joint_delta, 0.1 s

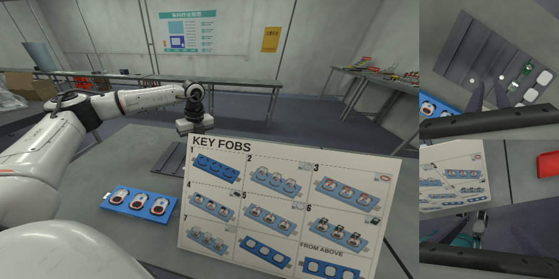R joints 131 51 -88 119 -50 106 -106, 300 -200 1073, 0 0 -100, 0 -100 0, 128. L joints 97 55 -92 92 -85 94 95, 491 322 883, -1 -1 -100, 86 -51 -1, 28. Torso joints 277. Base. Camera 145 46 1264, 70 44 -57, 53 -85 0

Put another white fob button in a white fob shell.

R499500500500500500500500 L491444499433492489618500 B500500500
